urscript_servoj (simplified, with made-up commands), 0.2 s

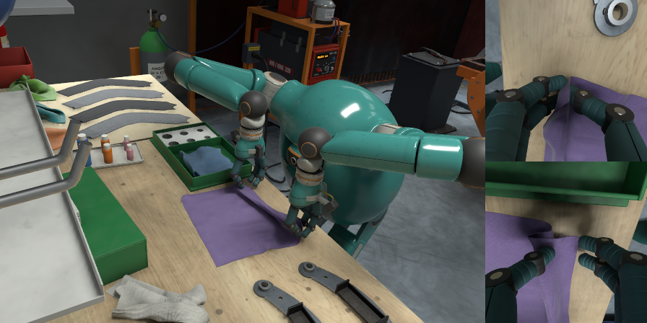R joints 128 49 -76 124 -73 85 103, 346 -18 27, -1 1 -100, -100 0 1, 26, tips 0 -21 145, 12 22 146, -12 22 146. L joints 147 88 -106 133 -68 79 68, 377 221 35, 0 1 -100, 100 0 0, 0, tips 0 4 143, 12 -7 145, -12 -6 146. Torso joints 374. Base. Camera 978 697 654, -56 -66 -51, -79 61 7
right: servoj([2.2419, 0.8523, -1.3236, 2.1584, -1.2658, 1.4891, 1.7904])
right: rq_move(203)
right: set_thumb([0.000, -0.021, 0.145])
right: set_index([0.012, 0.022, 0.146])
right: set_middle([-0.012, 0.022, 0.146])
left: servoj([2.5634, 1.5335, -1.8531, 2.3160, -1.1940, 1.3796, 1.1917])
left: rq_move(255)
left: set_thumb([0.000, 0.004, 0.143])
left: set_index([0.012, -0.007, 0.145])
left: set_middle([-0.012, -0.006, 0.146])
set_torso([0.374])
set_base([0.000, 0.000, 0.0000])

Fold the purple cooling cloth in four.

right: servoj([2.2336, 0.8500, -1.3303, 2.1635, -1.2794, 1.4820, 1.7946])
right: rq_move(200)
right: set_thumb([0.000, -0.023, 0.145])
right: set_middle([-0.012, 0.021, 0.147])
left: set_thumb([0.000, -0.003, 0.140])
left: set_index([0.012, 0.000, 0.142])
left: set_middle([-0.012, 0.001, 0.142])
